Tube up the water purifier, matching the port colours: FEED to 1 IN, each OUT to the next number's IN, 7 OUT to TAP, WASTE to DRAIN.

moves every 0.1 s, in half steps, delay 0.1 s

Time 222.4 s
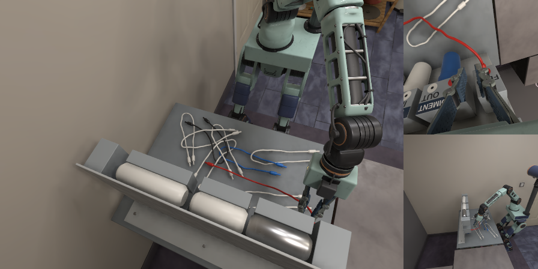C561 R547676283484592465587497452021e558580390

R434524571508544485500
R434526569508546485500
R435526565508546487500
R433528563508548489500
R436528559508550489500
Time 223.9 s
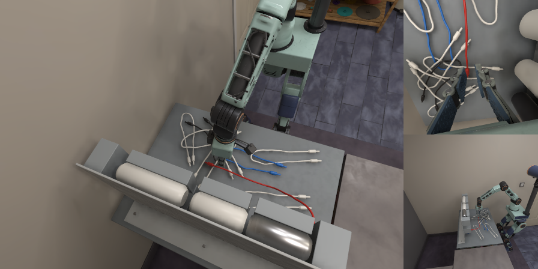C561 R490699333489599501470498405021e539580392

R458570527502520502500
R476564516502510502500
R491548505
R498526502
hold
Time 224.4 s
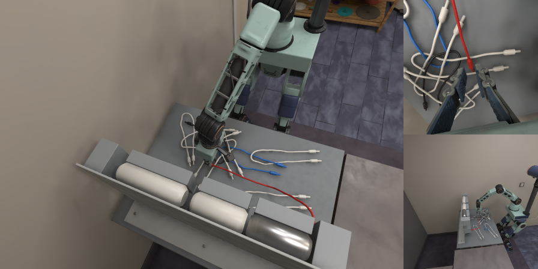C561 R480715340490599506454501411021e533589385

hold
hold
R502508498503502508500
R504518499508504515500
R506526499509504517500
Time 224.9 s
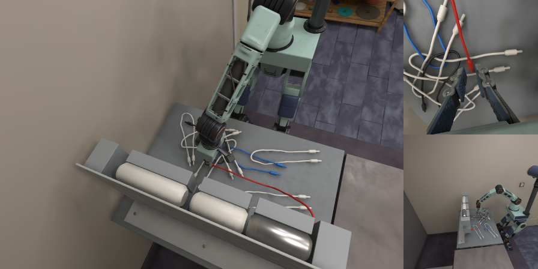C561 R480717340489599506454500411021e534590383

R502530500506504513500
R498532502503504508500
R496530503
R498522500
R500514500
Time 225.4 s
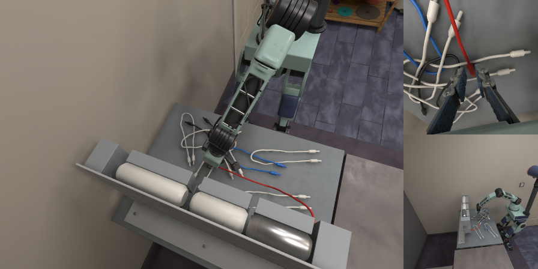C561 R480725340478597512450500413021e540597377

R500506500
hold
R500500500500500500479
hold
R500500500
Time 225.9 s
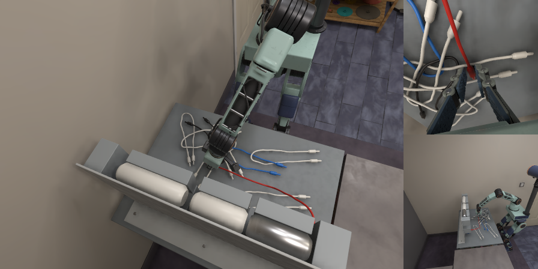C561 R480727340478597512450500413020e540598377

hold
hold
hold
hold
hold
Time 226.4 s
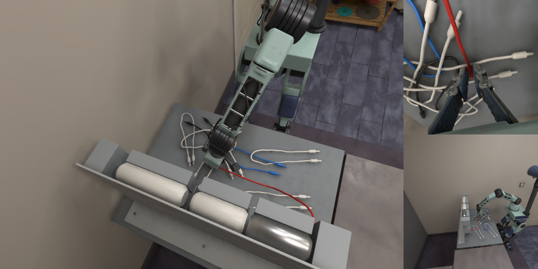C561 R480727340478597512450500413013e540598377

R504472497
R511442494500498500500
R528420484500488498500
R543418475500476498500
R552426468497462496500
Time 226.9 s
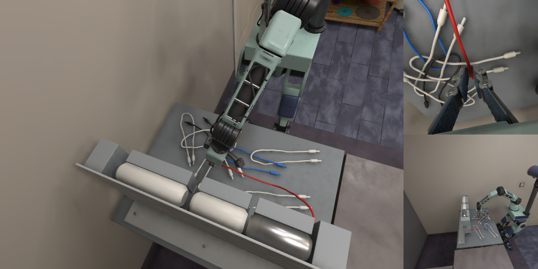C561 R483716338478597510454499411013e543591381

R553440465495452497500
R553450465494448499500
R555454463494448499500
R555460465494448501500
R553464465492446503500
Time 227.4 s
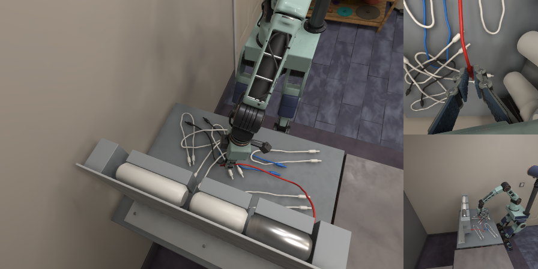C561 R499699328478597495501495400013e548578392

R553466465493446505500
R553466465493446505500
R553466465493448507500
R551464466491448509500
R555464465492448511500
